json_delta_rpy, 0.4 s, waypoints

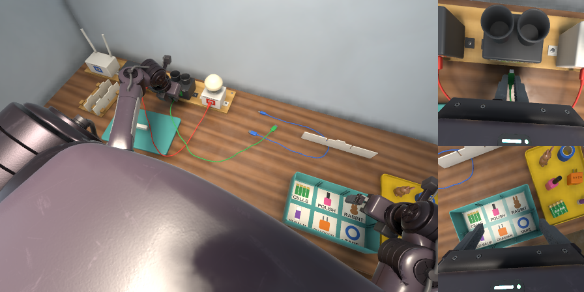R 425 -230 168, 34 0 -94, 0 -100 0, 110. L 492 527 56, 33 9 -94, 25 -97 0, 12. Base. Head 34 62. Camera 107 38 747, 39 27 -88, 56 -83 0

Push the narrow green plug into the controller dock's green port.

{"right": {"position": {"x": -0.1, "y": -0.6, "z": -0.1}, "rotation": {"roll": 0.0, "pitch": 0.6, "yaw": -0.1}}, "left": {"position": {"x": 8.5, "y": 4.5, "z": -0.1}, "grip": 0.00}, "head": {"pan": -0.1, "tilt": 0.0}}
